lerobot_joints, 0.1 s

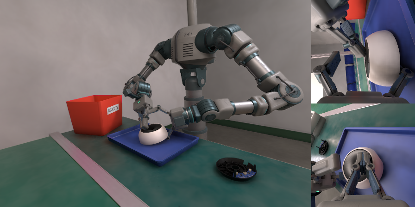R joints 47 15 -73 101 -154 46 63, 466 163 62, 44 70 -56, 48 -71 -52, 0. L joints -11 42 -16 120 -113 16 -124, 442 177 59, 76 -61 -23, -18 15 -97, 96. Torso joints 322. Camera 768 681 264, -56 -80 -19, -81 58 -6
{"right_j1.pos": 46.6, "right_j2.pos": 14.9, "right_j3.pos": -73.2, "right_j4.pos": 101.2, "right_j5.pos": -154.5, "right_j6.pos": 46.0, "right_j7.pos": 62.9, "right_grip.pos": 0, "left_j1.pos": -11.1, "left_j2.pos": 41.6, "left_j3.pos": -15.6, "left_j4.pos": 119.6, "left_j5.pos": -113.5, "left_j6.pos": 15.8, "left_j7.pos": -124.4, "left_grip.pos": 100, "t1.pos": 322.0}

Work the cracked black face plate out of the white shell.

{"right_j1.pos": 46.7, "right_j2.pos": 14.3, "right_j3.pos": -74.1, "right_j4.pos": 99.4, "right_j5.pos": -151.9, "right_j6.pos": 45.1, "right_j7.pos": 62.0, "right_grip.pos": 0, "left_j1.pos": -9.3, "left_j2.pos": 41.1, "left_j3.pos": -16.6, "left_j4.pos": 119.1, "left_j5.pos": -112.9, "left_j6.pos": 15.4, "left_j7.pos": -125.0, "left_grip.pos": 99, "t1.pos": 321.5}
